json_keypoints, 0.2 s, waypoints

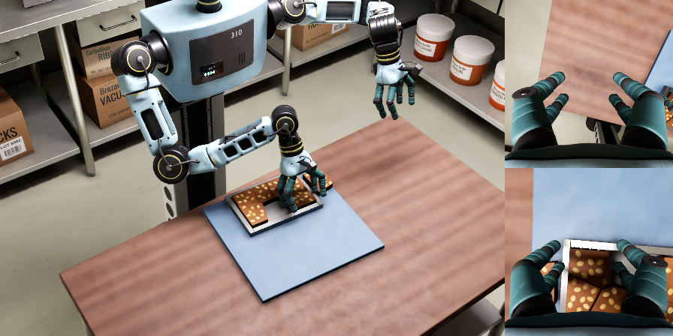R 468 25 49, 42 3 -91, 0 -100 -4, 77, tips 19 -47 131, 19 46 131, -19 46 131, -19 -47 131. L 446 342 200, 35 9 -93, 26 -97 0, 66, tips 19 41 131, 19 -41 131, -19 -40 131, -19 40 131. Base. Camera 1332 -731 1236, -60 41 -69, 56 83 1
{"right": {"points": [417.9, 20.7, 158.3, 467.9, 73.0, 51.0, 467.8, -23.9, 47.5], "thumb": [18.6, -46.8, 130.9], "index": [18.6, 46.5, 131.4], "middle": [-18.6, 46.3, 131.2], "ring": [-18.6, -46.6, 131.3]}, "left": {"points": [403.8, 330.8, 311.4, 457.1, 300.5, 199.7, 434.8, 383.3, 199.5], "thumb": [18.6, 41.1, 131.0], "index": [18.6, -40.9, 131.2], "middle": [-18.6, -40.0, 131.1], "ring": [-18.6, 40.0, 131.0]}, "base": [0.0, 0.0, 0.000]}

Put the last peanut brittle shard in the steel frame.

{"right": {"points": [416.3, 24.7, 173.1, 466.0, 77.5, 65.8, 466.8, -19.6, 62.4], "thumb": [18.6, -46.9, 130.9], "index": [18.6, 46.8, 131.4], "middle": [-18.6, 47.4, 131.2], "ring": [-18.6, -46.7, 131.4]}, "left": {"points": [403.7, 330.0, 311.6, 457.0, 299.7, 199.9, 434.7, 382.6, 199.7], "thumb": [18.6, 41.3, 131.0], "index": [18.6, -40.8, 131.2], "middle": [-18.6, -40.1, 131.1], "ring": [-18.6, 40.7, 130.9]}, "base": [-0.6, -0.5, 0.000]}
